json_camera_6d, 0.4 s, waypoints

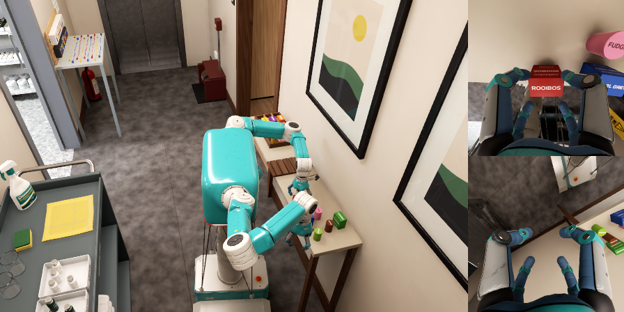R 254 331 1382, 1 77 64, 89 -29 34, 59, tips 0 -36 123, 36 0 123, 0 36 123, -36 0 123. L 336 208 1820, 0 77 64, 89 29 -36, 66, tips 0 39 124, 40 0 123, 0 -40 123, -41 0 123. Base. Camera 2276, -1 -76 -65
{"right": {"position": [0.254, 0.331, 1.382], "rotation": [-0.448, -0.571, 0.688, 0.894, -0.294, 0.338], "gripper": 0.059, "thumb": [0.000, -0.036, 0.123], "index": [0.036, 0.000, 0.123], "middle": [0.000, 0.036, 0.123], "ring": [-0.036, 0.000, 0.123]}, "left": {"position": [0.336, 0.208, 1.820], "rotation": [0.462, -0.566, 0.683, 0.887, 0.291, -0.358], "gripper": 0.066, "thumb": [0.000, 0.039, 0.124], "index": [0.040, 0.000, 0.123], "middle": [0.000, -0.040, 0.123], "ring": [-0.041, 0.000, 0.123]}, "base": [0.000, 0.000, 0.000]}

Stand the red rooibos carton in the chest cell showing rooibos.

{"right": {"position": [0.255, 0.331, 1.382], "rotation": [-0.441, -0.572, 0.692, 0.897, -0.291, 0.332], "gripper": 0.060, "thumb": [0.000, -0.036, 0.122], "index": [0.037, 0.000, 0.123], "middle": [0.000, 0.037, 0.123], "ring": [-0.037, 0.000, 0.123]}, "left": {"position": [0.337, 0.218, 1.828], "rotation": [0.476, -0.561, 0.677, 0.879, 0.301, -0.369], "gripper": 0.048, "thumb": [0.000, 0.030, 0.124], "index": [0.033, 0.000, 0.123], "middle": [0.000, -0.032, 0.123], "ring": [-0.034, 0.000, 0.123]}, "base": [0.000, 0.000, -0.001]}
